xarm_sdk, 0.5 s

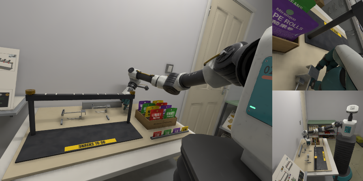R 362 -592 910, 26 6 -96, 1 100 6, 7, tips 15 31 124, 16 63 125, 6 44 64, -10 41 57, -22 41 51. Base. Camera 292 193 1230, 2 -97 -24, -99 -5 14
arm.set_servo_cartesian([361.6, -592.0, 909.7, 176.2, 15.1, 178.3])
arm.set_gripper_position(62)
arm.move_thumb(14.9, 31.3, 124.0)
arm.move_index(15.6, 62.7, 125.2)
arm.move_middle(6.4, 44.0, 63.6)
arm.move_ring(-9.7, 41.4, 56.8)
arm.move_little(-21.9, 41.3, 51.2)
base.move(0.0, 0.0, 0.0)

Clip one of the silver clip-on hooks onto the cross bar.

arm.set_servo_cartesian([379.4, -595.8, 939.2, 178.3, 14.4, 174.6])
arm.set_gripper_position(0)
arm.move_thumb(19.2, 61.2, 111.1)
arm.move_index(20.6, 34.3, 112.1)
arm.move_middle(6.4, 44.7, 62.4)
arm.move_ring(-10.7, 43.6, 55.5)
arm.move_little(-21.7, 41.9, 50.6)
base.move(-0.1, -0.1, 0.0)
